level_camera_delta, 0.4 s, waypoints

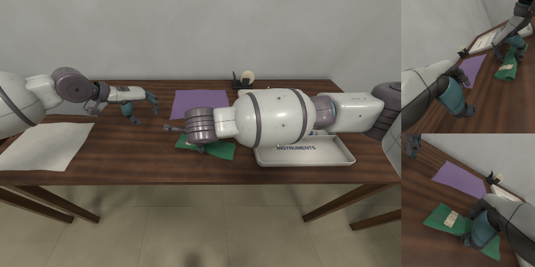R 13 501 386, -1 100 0, 28 1 96, 44, tips 21 28 152, 29 91 154, 6 94 154. L -221 425 471, 16 98 13, -75 21 -63, 60, tips 21 -18 153, 30 -98 154, 5 -98 155. Base. Head 0 49. Camera 1321, 0 75 66, 100 0 0

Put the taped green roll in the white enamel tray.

R500490500500500500489t501508499i501494499m500498499 L500500500500500500501t500500500i500500500m500500500 B500500500 E500500
